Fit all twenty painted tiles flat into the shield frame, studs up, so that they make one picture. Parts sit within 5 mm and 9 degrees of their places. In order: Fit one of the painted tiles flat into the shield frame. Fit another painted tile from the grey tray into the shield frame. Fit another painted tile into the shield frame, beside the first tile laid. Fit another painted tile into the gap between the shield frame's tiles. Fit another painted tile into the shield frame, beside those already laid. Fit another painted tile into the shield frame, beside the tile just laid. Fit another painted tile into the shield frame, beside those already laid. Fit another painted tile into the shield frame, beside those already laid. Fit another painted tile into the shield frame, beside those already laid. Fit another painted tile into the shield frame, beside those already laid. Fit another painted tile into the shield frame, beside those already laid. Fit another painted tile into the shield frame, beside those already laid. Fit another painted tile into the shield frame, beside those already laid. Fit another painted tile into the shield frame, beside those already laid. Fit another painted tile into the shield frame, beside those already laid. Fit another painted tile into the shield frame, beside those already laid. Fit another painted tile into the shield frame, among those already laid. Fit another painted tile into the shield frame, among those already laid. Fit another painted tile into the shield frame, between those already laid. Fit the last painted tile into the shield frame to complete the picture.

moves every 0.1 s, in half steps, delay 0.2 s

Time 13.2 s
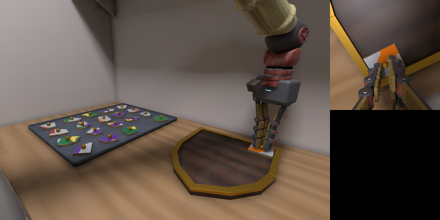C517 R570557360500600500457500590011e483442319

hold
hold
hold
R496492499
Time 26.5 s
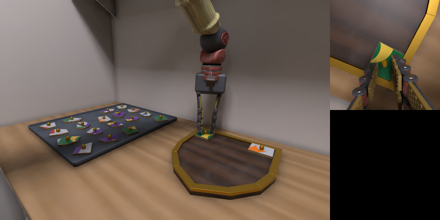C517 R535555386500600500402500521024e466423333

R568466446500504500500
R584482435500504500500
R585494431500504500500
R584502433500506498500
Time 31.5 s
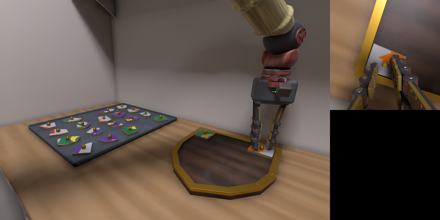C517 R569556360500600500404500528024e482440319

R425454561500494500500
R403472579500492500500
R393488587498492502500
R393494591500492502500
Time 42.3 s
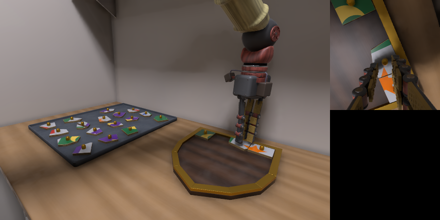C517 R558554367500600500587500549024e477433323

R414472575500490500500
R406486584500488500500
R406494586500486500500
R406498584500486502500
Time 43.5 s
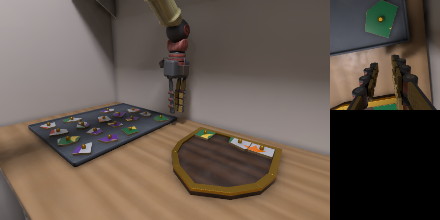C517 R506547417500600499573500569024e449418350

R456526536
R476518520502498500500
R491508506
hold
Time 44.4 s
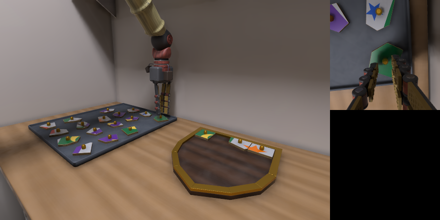C517 R496553426500600500569500572024e444422355

R500496498
hold
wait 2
R498500500500498500500
R498508500
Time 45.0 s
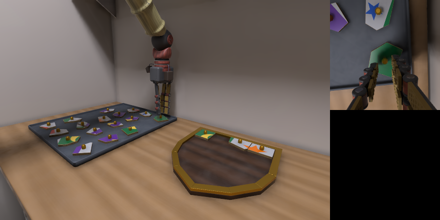C517 R496553426500600500569500572024e444422355

R498514500500498500500
R498516498500498500500
R498514498
R496510497500500500476
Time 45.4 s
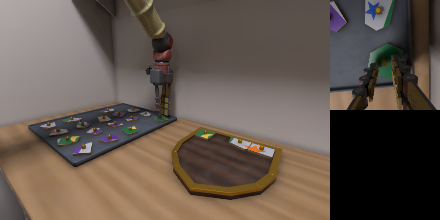C517 R496556426500600500568500573024e445425356

hold
hold
hold
hold
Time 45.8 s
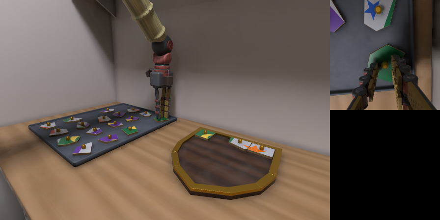C517 R496558426500600500568500573024e445426356

hold
hold
hold
hold
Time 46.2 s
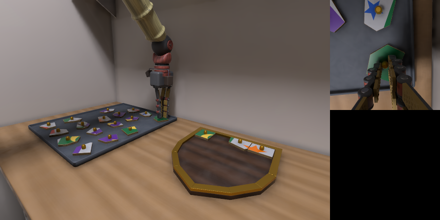C517 R496558426500600500568500573011e445426356

hold
hold
R498490498
R501480496500496500500
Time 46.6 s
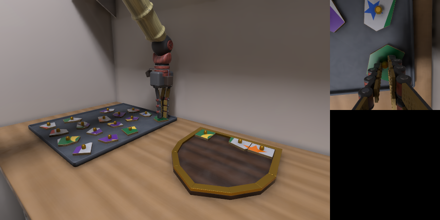C517 R496558426500600500568500573011e445426356

R511460486500484500500
R524446472500468500500
R543448455500448500500
R556464442500434500500
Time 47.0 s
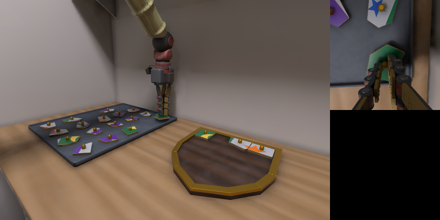C517 R498552424500600500560500580011e445421354

R564482433500424500500
R566492431500420500500
R566496431498418500500
R566494431498418500500
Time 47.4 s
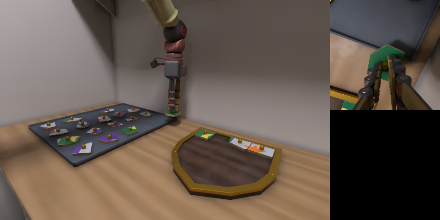C517 R511547411500600501513499599011e452417346

R564494431498418500500
R562496431500418500500
R562498431500418498500
R564500431500418498500
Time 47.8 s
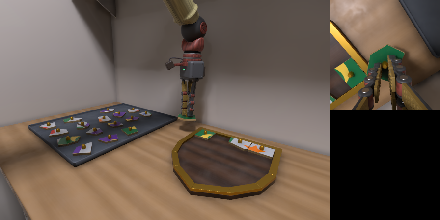C517 R525547398499600500457500590011e459418339

R564502433500420498500
R561508439500424500500
R551516447498434500500
R539522457498446498500
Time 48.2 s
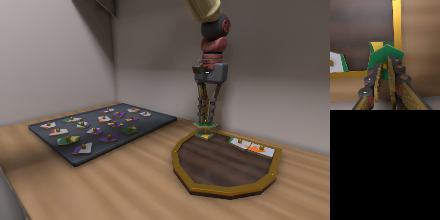C517 R538548384499600501416499554011e466421332

R524520472500466498500
R511512486500482498500
hold
R498498498
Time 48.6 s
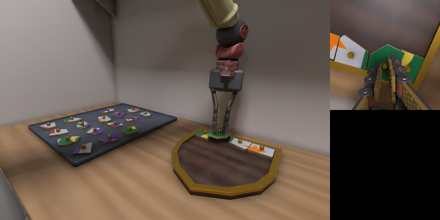C517 R545553378500600500404499529011e470425329

hold
R496496497
hold
R496496497
R495498495
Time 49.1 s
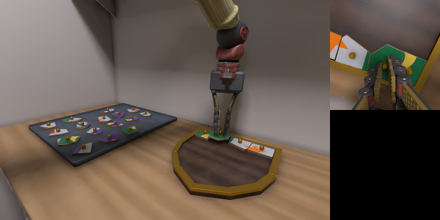C517 R545553378500600500404500529011e470425329

R493502493
R493506493
R495508495
R496508499
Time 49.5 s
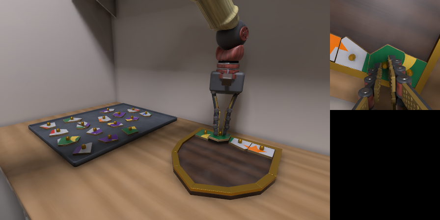C517 R544555377500600500404500529011e470425329

R498506502
R500502502
R502500502
R500498502
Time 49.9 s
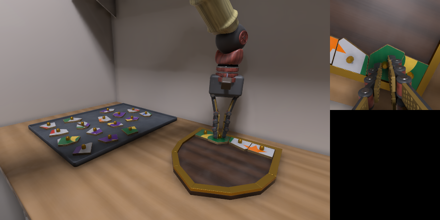C517 R544557377500600500404500529011e471427329

R498500502
hold
hold
R496496499
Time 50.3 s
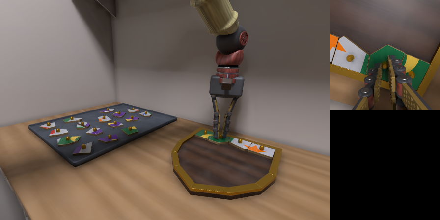C517 R545557378500600500404500529011e471428329

hold
hold
hold
R496496497500500500513
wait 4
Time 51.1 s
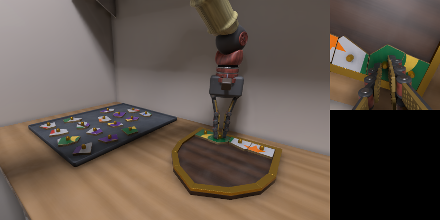C517 R545557378500600500404500529011e471428329

hold
hold
hold
R498494500
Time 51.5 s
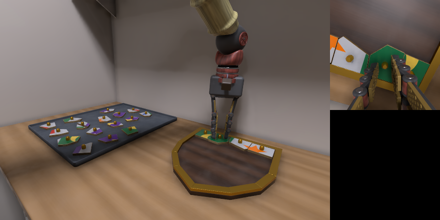C517 R545557378500600500404500529024e471428329

R498488500
R491476502500498500500
R478456508
R454446517500496500500
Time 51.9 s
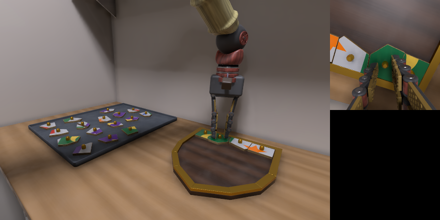C517 R544555378500600500404500529024e471426329

R421450529500492500500
R392468542500488500500
R378484550500488500500
R374494553500488500500
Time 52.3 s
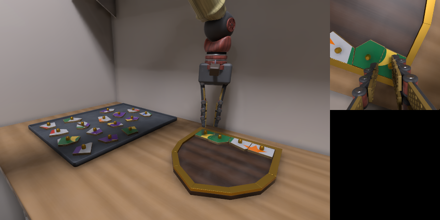C517 R531547383500600500403500524024e462414332

R374498551500488502500
R374496551500488502500
R374496551500488502500
R372496550500488502500
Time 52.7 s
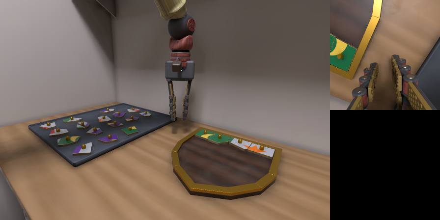C517 R509547393501600500401501517024e452408337

R372496552502486502500
R372496550502486502500
R374496551500488502500
R374496553500488500500
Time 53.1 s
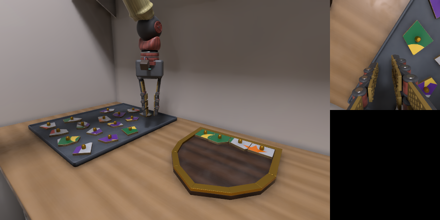C517 R480547405500600500400500506024e436401345

R374498551500488502500
R376500551502488502500
R380502550502488502500
R390512544502488502500
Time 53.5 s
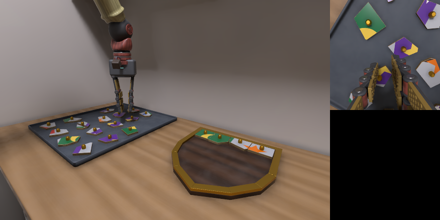C517 R454547416501600500400501498024e422399351

R414522534500492502500
R440528523500494502500
R469522512
R487512504
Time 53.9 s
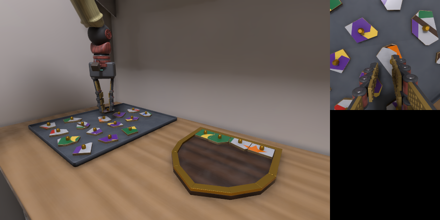C517 R435551424501600499400501492024e413402357

hold
R498496498502500500500
hold
hold
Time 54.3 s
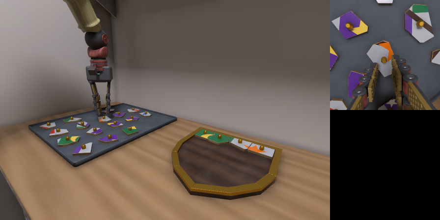C517 R433553424500600500400500491024e412404358

hold
R502498498
hold
R505498497
hold
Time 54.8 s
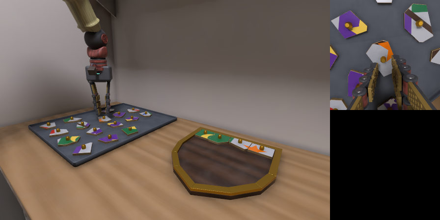C517 R433553425500600500400500491024e412404358

R505496497
R503496496
hold
hold
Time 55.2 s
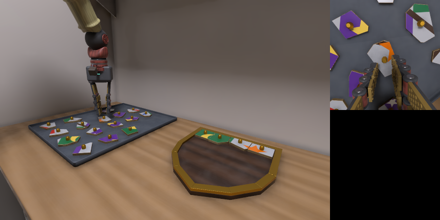C517 R434553424500600500400500491024e412404358

R500502498
R500508498
R501516496
R501518496
R501514496
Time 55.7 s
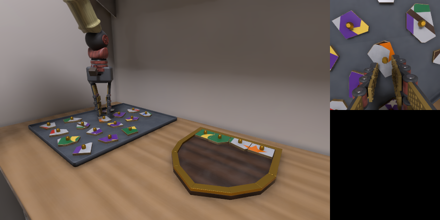C517 R434555425500600500400500491024e412405359

R501508496500500500476
hold
hold
R500496498
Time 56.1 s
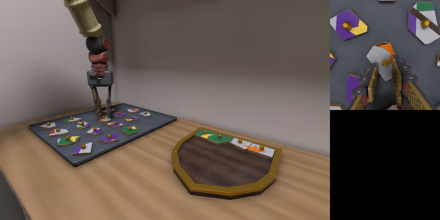C517 R434558424500600500400500491024e413407360

hold
hold
hold
hold
hold
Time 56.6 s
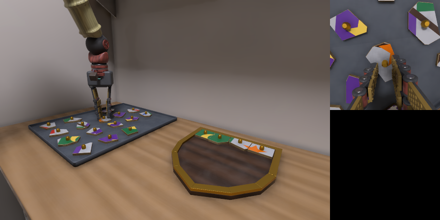C517 R434558424500600500400500491022e413407360

hold
hold
hold
hold
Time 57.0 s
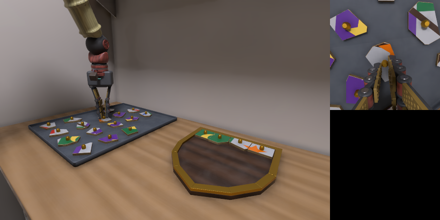C517 R434558424500600500400500491011e413407360

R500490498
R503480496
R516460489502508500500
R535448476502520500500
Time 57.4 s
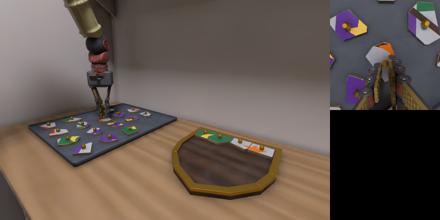C517 R434557424500600500400500491011e413406360

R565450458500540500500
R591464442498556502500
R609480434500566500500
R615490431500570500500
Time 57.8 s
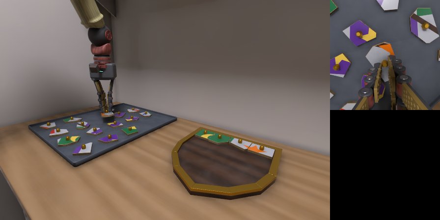C517 R443549419500600500401500510011e418399353

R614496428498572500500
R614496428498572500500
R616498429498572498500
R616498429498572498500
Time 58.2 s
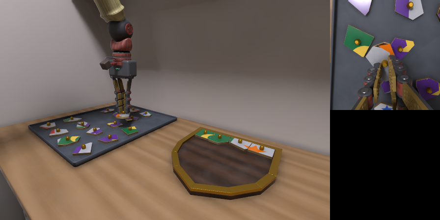C517 R466547405499600500417499556012e431398345

R616498429498572498500
R615496431498572498500
R614496428500572498500
R613496430500572498500
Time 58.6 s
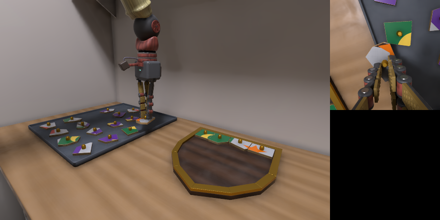C517 R490547391499600500455500589011e444400337

R613496430498572498500
R613496430498572498500
R613496430498572498500
R613496430498572498500
